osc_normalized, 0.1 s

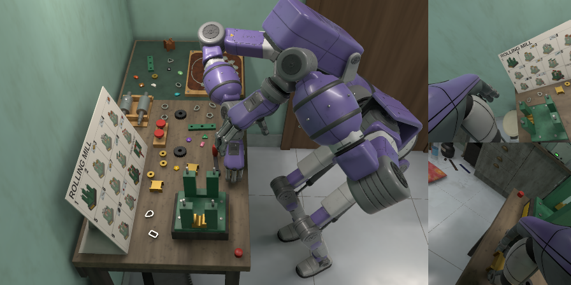R 385 -19 18, -4 -9 -99, 38 92 -10, 28, tips 16 26 124, 20 69 125, 4 69 125, -12 68 122. L 459 158 400, 0 0 -100, -100 0 0, 96, tips 15 12 123, 21 -106 124, 4 -106 125, -13 -107 122. Base. Camera 739 738 1095, -23 -63 -74, -94 35 -1

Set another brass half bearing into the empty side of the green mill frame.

[0.002, 0.006, 0.037, 0.000, 0.000, 0.000, 0.73, 0.000, 0.000, 0.000, 0.000, 0.000, 0.000, 0.000, 0.000, 0.000, 0.000, 0.000, 0.000, 0.000, 0.000, 0.000, 0.000, 0.000, 0.000, -1.00, 0.000, 0.000, 0.000, 0.000, 0.000, 0.000, 0.000, 0.000, 0.000, 0.000, 0.000, 0.000, 0.000, 0.000, 0.000]
